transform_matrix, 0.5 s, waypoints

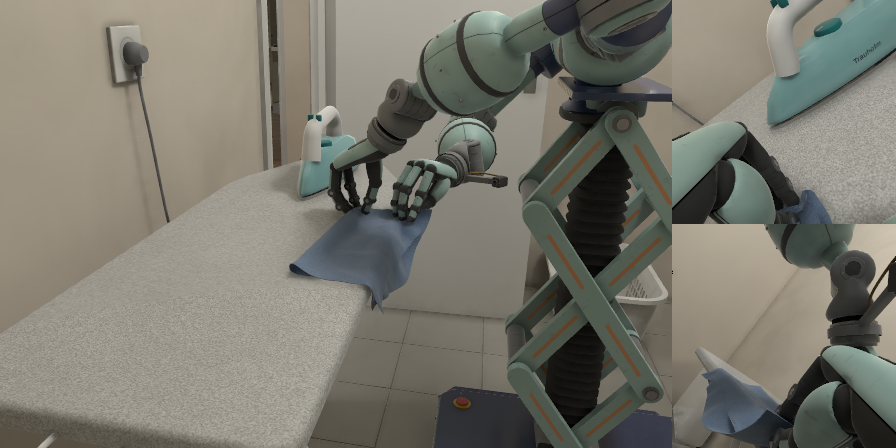R 368 383 892, 34 66 -67, 30 60 74, 0, tips 14 39 125, 21 50 125, 3 48 126, -13 47 122. L 461 361 894, -2 -9 -100, -96 26 0, 5, tips 14 -35 124, 21 -53 126, 4 -57 125, -12 -55 122. Camera 264 1332 1214, 22 -91 -34, -97 -24 0
right matrix: -0.890 0.301 0.343 0.368 0.456 0.600 0.657 0.383 -0.008 0.741 -0.671 0.892; gripper: 0.000; thumb: 0.014 0.039 0.125; index: 0.021 0.050 0.125; middle: 0.003 0.048 0.126; ring: -0.013 0.047 0.122
left matrix: -0.261 -0.965 -0.025 0.461 -0.961 0.262 -0.089 0.361 0.092 0.001 -0.996 0.894; gripper: 0.005; thumb: 0.014 -0.035 0.124; index: 0.021 -0.053 0.126; middle: 0.004 -0.057 0.125; ring: -0.012 -0.055 0.122

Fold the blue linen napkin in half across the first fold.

right matrix: -0.889 0.305 0.342 0.368 0.458 0.597 0.658 0.384 -0.004 0.742 -0.671 0.892; thumb: 0.016 0.054 0.120; index: 0.020 0.041 0.122; middle: 0.004 0.043 0.124; ring: -0.013 0.048 0.122
left matrix: -0.257 -0.966 -0.030 0.457 -0.962 0.259 -0.091 0.362 0.096 0.006 -0.995 0.886; gripper: 0.000; thumb: 0.015 -0.037 0.125; index: 0.021 -0.047 0.125; middle: 0.004 -0.049 0.125; ring: -0.012 -0.047 0.122
